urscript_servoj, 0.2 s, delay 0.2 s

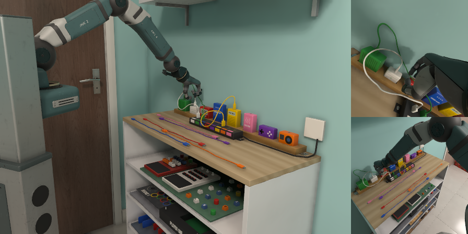R joints 27 51 85 -4 10, 704 -300 105, 22 1 -98, 81 -56 18, 5, tips 18 33 107, 18 62 107, 7 44 74. Torso joints 712. Base. Camera -671 -816 376, 89 39 -24, 41 -91 1
servoj([0.4654, 0.8943, 1.4908, -0.0751, 0.1695])
rq_move(241)
set_thumb([0.018, 0.033, 0.107])
set_index([0.018, 0.062, 0.107])
set_middle([0.007, 0.044, 0.074])
set_torso([0.712])
set_base([0.000, 0.000, 0.0000])

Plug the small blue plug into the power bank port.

servoj([0.4456, 0.7525, 1.7000, -0.1420, 0.1710])
rq_move(234)
set_thumb([0.018, 0.031, 0.107])
set_index([0.018, 0.064, 0.108])
set_middle([0.007, 0.044, 0.073])
set_base([0.000, 0.000, -0.0002])
